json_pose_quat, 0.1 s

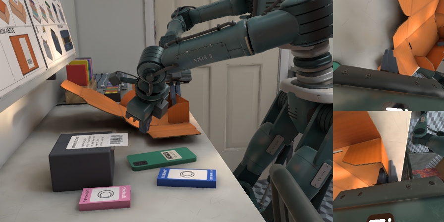R 392 -65 33, -1 42 -91, -100 -2 0, 3. L 528 190 43, 6 -57 -82, -66 -64 40, 0. Base. Camera 612 1005 302, -17 -95 -26, -98 18 -3
{"right": {"position": [0.392, -0.065, 0.033], "rotation": [0.152, -0.699, 0.682, 0.152], "gripper": 0.003}, "left": {"position": [0.528, 0.190, 0.043], "rotation": [0.272, 0.894, -0.329, 0.134], "gripper": 0.000}, "base": [0.000, 0.000, 0.000]}

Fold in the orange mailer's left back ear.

{"right": {"position": [0.392, -0.065, 0.032], "rotation": [0.152, -0.699, 0.681, 0.157], "gripper": 0.000}, "left": {"position": [0.559, 0.188, 0.028], "rotation": [0.297, 0.902, -0.278, 0.145]}}
